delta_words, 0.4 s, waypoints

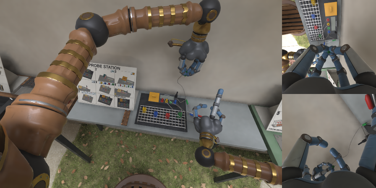R 381 594 405, 38 0 93, -93 1 38, 17, tips 0 -18 163, 145 0 157, 0 18 163, -144 0 160. L 242 444 524, 1 100 1, -50 0 87, 6, tips 0 13 178, 13 0 178, 0 -13 179, -13 0 178. Base. Camera 769, 0 77 64, 100 0 0

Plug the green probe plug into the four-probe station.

R right 1 close 1t500500500i500500500m500500500r497500497 L left 21 down 144 away 6 ccw 3 close 6t500484490i475499484m500525484r525499483 B500500500
